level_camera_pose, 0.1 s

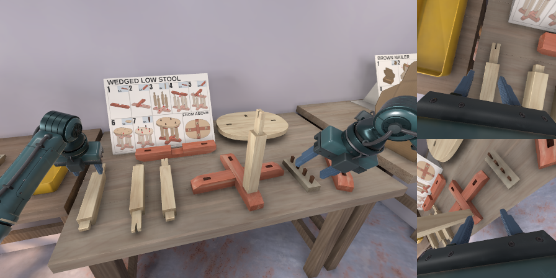R 260 319 395, -28 85 44, 90 39 -20, 60. L -365 397 476, -18 91 37, 97 10 24, 54. Base. Camera 468, 0 51 86, 100 0 0
R565580349472585544590539480060 L409599369482591537597510524054 B500500500

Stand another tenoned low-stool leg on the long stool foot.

L411601366491595531597500526054
